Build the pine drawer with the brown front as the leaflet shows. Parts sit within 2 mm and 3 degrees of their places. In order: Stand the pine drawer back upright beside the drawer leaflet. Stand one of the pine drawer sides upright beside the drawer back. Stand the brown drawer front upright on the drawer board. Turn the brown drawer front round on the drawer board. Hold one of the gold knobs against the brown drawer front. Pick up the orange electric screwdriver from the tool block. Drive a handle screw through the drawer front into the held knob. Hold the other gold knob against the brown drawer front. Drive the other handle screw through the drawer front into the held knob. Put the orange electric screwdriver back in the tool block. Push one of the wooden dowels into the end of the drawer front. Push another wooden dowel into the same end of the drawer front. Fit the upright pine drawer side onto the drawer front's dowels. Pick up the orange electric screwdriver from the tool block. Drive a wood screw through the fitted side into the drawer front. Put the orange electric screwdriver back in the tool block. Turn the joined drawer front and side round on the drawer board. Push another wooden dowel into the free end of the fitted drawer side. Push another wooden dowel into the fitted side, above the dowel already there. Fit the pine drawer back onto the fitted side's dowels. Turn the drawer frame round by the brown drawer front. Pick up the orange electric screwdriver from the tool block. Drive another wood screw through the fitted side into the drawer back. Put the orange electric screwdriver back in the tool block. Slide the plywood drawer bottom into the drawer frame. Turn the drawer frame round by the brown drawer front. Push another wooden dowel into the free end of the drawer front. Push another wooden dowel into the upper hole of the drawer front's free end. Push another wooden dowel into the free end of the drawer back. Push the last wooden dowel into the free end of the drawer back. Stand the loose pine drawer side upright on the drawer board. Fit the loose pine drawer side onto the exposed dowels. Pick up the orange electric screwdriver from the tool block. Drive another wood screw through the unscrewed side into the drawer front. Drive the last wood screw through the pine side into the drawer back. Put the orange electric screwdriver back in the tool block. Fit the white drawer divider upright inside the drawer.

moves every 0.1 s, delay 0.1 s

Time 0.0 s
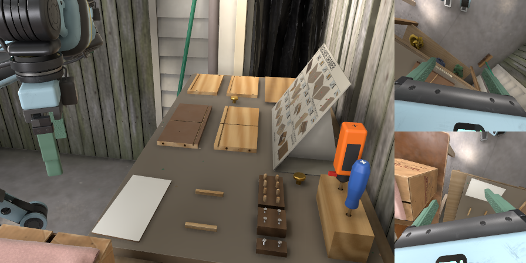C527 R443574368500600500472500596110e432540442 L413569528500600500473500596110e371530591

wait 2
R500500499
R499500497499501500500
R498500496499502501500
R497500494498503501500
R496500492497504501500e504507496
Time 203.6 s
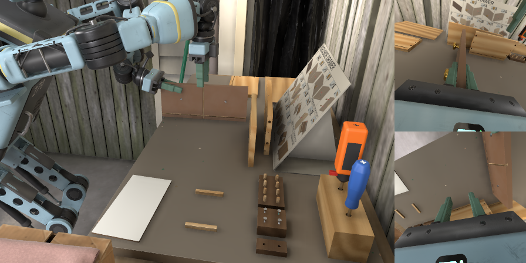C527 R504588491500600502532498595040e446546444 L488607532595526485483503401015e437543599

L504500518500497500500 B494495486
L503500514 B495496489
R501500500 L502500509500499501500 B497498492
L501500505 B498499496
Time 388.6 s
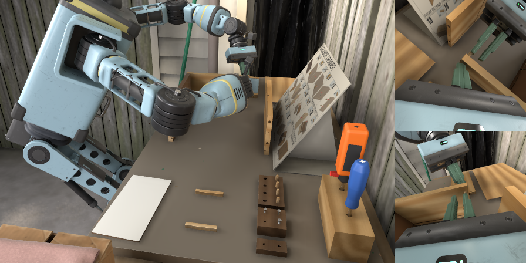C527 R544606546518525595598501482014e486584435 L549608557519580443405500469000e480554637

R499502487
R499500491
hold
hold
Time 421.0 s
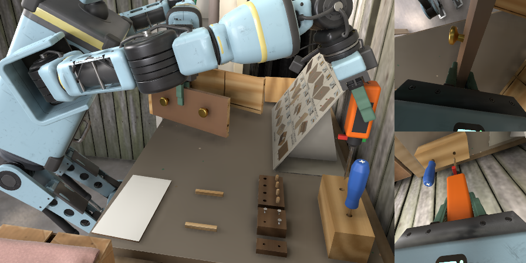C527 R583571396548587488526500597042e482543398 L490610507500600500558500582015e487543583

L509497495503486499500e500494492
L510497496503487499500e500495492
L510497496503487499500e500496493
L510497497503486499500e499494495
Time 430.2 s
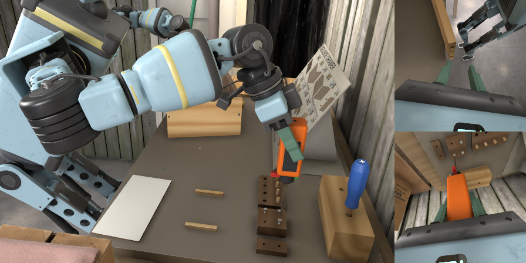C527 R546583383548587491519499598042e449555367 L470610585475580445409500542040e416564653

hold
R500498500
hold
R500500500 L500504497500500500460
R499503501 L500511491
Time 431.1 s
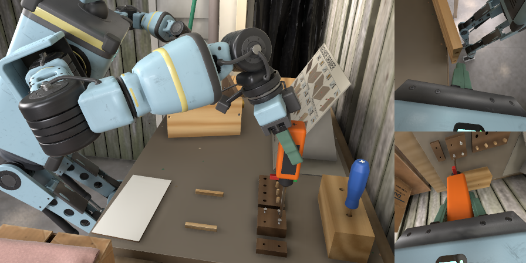C527 R546585383548587491519499598042e448556367 L470616579475580445409500542000e420564652

L500501495
L500500498
hold
hold
R500500500
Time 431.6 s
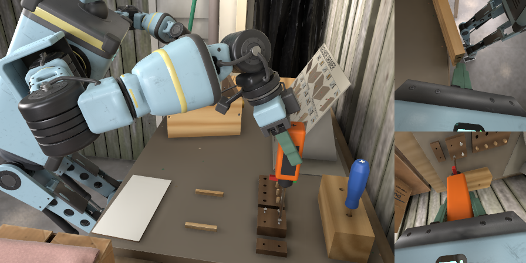C527 R546586383548587491519499598042e448556367 L470617577475580445409501542000e422564652

R500501501
R500502501
R500503500
R499503500
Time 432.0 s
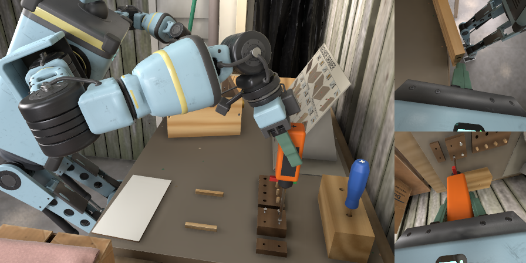C527 R546586383548587491519499598042e448556367 L470617577475580445409501542000e422564652

R499503500
R500503500
R500505500
hold
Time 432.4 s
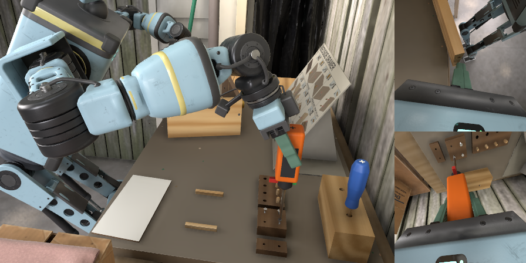C527 R546587383549587491519499598042e448557367 L470617577476580445409501542000e422564652

hold
hold
hold
hold
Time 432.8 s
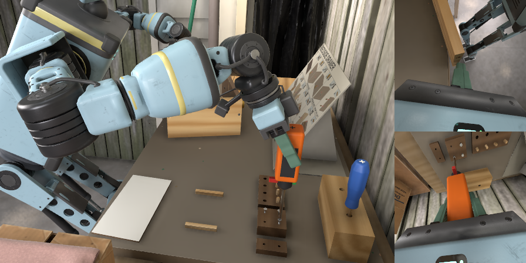C527 R546587383549587491519499598042e448557367 L470617577476580445409501542000e422564652

hold
hold
hold
hold
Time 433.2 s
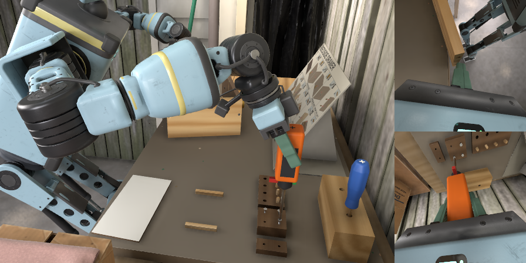C527 R546587383549587491519499598042e448557367 L470617577476580445409501542000e422564652

hold
hold
R500502499
R500498499
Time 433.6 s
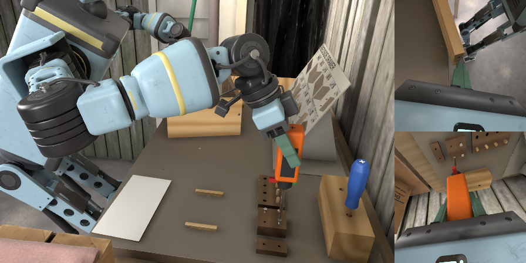C527 R546587383549587491519499598042e448557367 L470617577476580445409501542000e422564652

R500494499
R500489500
R500487501
R500487501
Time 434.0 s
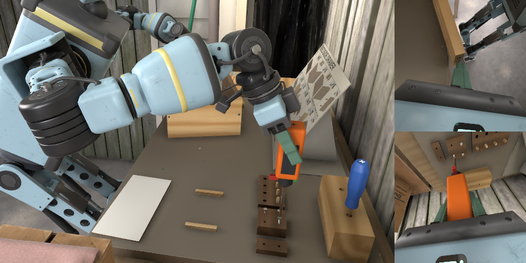C527 R546584383548587491519499598042e448556367 L470617577475580445409501542000e422564652

R500488500
R499487499
R499484500
R500481500
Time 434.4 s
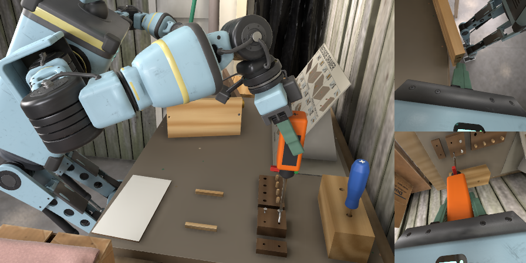C527 R546579383548587491519499598042e449555368 L470617577475580445409501542000e422564652

R500487500
L500500500
hold
hold
R500499501
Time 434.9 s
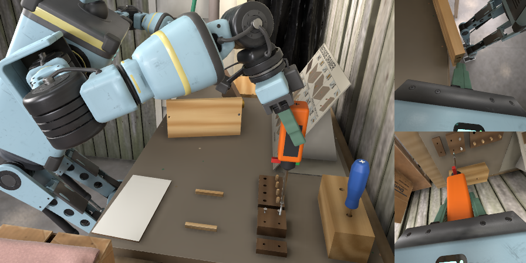C527 R546575383548587491519499598042e450554368 L470617577475580445409501542000e422564652

R499499502502501500500
R492500507509504502500
R485502511516508505500
R481503515519510506500
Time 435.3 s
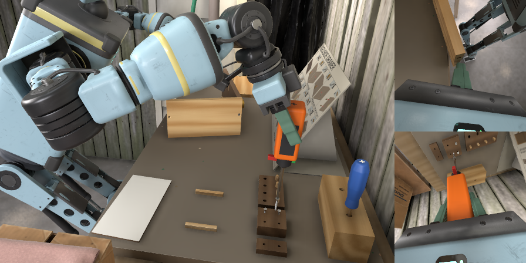C527 R544576385546589497523491597042e450554368 L470617577475580445409501542000e422564652

R480503516520511507500
R478502518520511507500
R477502519520511507500
R474501520520511508500
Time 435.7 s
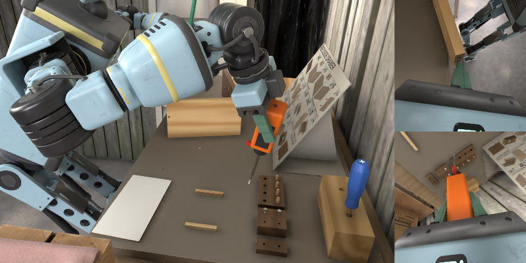C527 R535577392539591517541467585042e446556366 L470617577475580445409501542000e422564652

R472500521520511509500
R469499523519510510500
R467499525518510512500
R466499526517510513500
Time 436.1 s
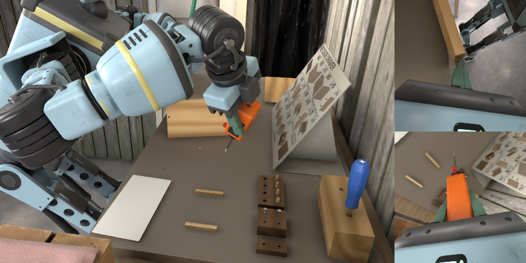C527 R523577402531588537558452565042e439559364 L470617577475580445409501542000e422564652

R466499526517509513500
R465498526517509514500
R465499525517509515500
R466502524516509516500
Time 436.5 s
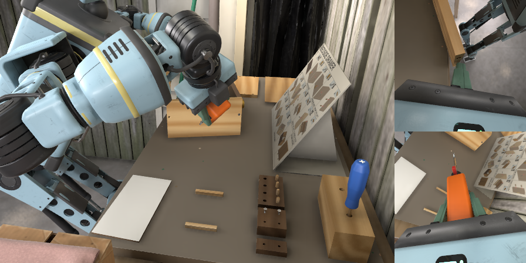C527 R508577413520581554576452543042e431561362 L470617577475580445409501542000e422564652

R468507524516508516500
R470518523515507517500
R472530520514507518500e478513498 Le500499500
R477540516513506517500e479512500
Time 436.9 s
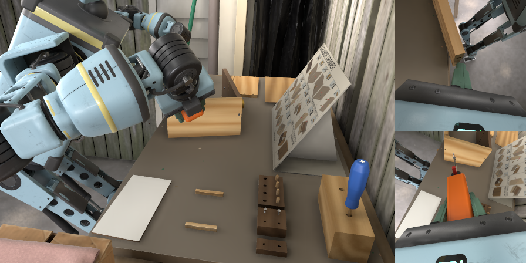C527 R495582423509571570591465524042e422564360 L470617577475580445409501542000e422564652

R481546514512505516500e483509500
R483549512511504516500e488504501
R485551510510504515500e495503501
R487550510509504514500e501502501
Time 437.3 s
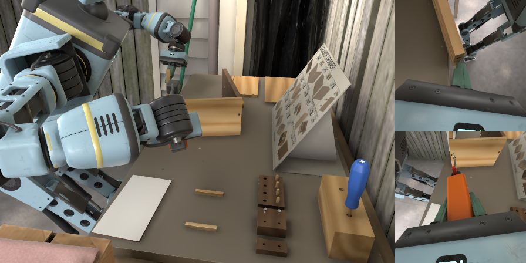C527 R487602429499559581598485512042e415568360 L470617577476580445409501542000e422563652

R488547511508503513500
R491530517506502509500
R494513521503501504500
R497502515
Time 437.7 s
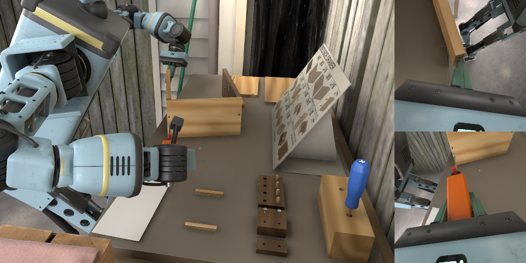C527 R483618435494549587600500507042e418569360 L470617577475580445409501542000e422563652

hold
hold
hold
hold
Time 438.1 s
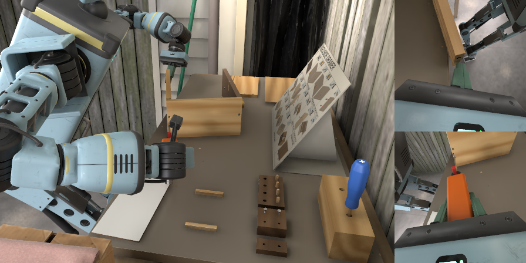C527 R482619438494549587600500507042e419569360 L470617577475580445409501542000e422563652

hold
R501499500
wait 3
R499498503
R498497507501501501500
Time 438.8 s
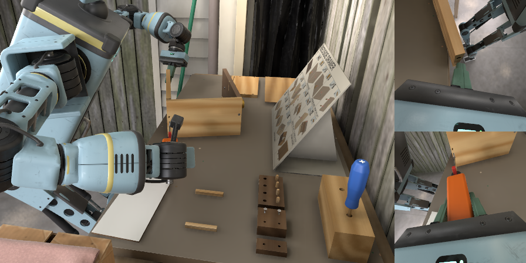C527 R483619438494549587600500507042e419569360 L470617577475580445409501542000e422563652

R497497509
R497497509502501500500
R498498507
R499499505
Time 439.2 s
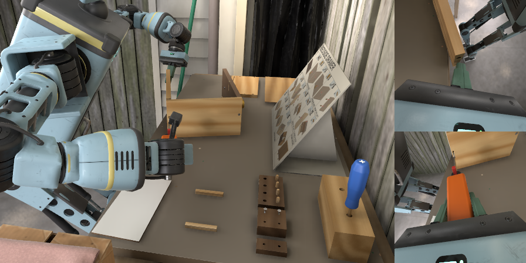C527 R482618441495548587600500505042e419569360 L470617577475580445409501542000e422563652

hold
hold
hold
R500500500
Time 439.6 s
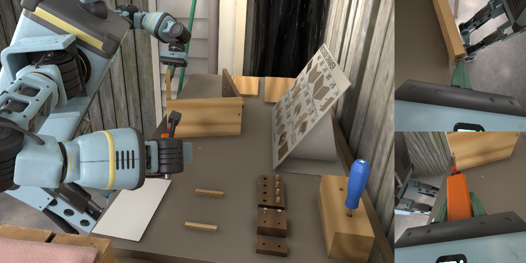C527 R481618443495548588600500505042e419569360 L470617577475580445409501542000e422563652

R500501501
R499501502
R499500502
R499500502
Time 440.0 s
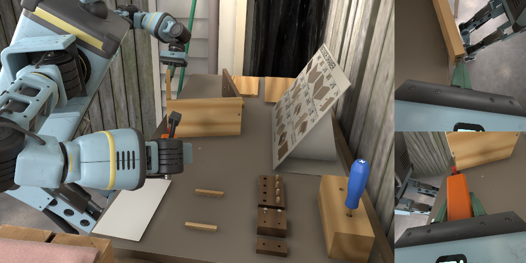C527 R481618443495548588600500505042e420569360 L470617577475580445409501542000e422563652

R500501503
R500501503
R500500503
R499499503
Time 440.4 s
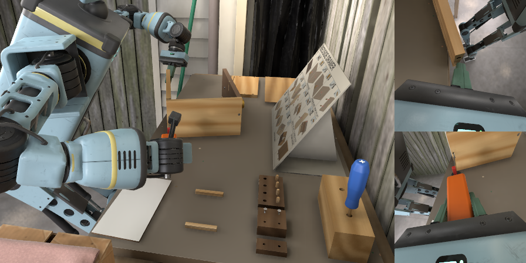C527 R481619444495548588600500505042e420569360 L470617577475580445409501542000e422563652

R499498503
R500499502
hold
R500499500
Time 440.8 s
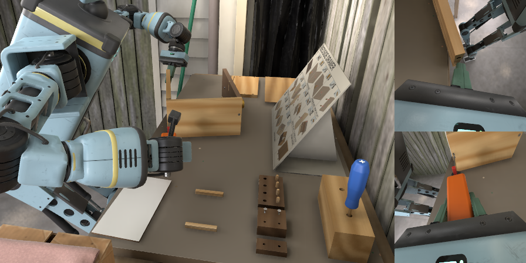C527 R481619445495548588600500505042e421568360 L470617577475580445409501542000e422563652

hold
hold
hold
hold
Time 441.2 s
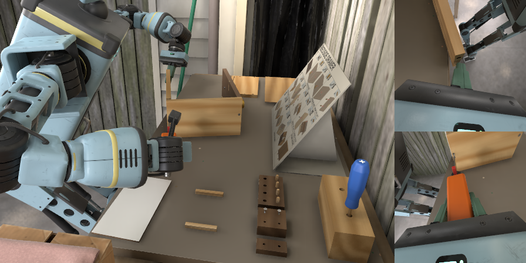C527 R481618445495548588600500505042e421568360 L470617577475580445409501542000e422563652

R500499504 L501500500
R499499508 L502500499
R499499511 L502500498
R499499511 L500500498
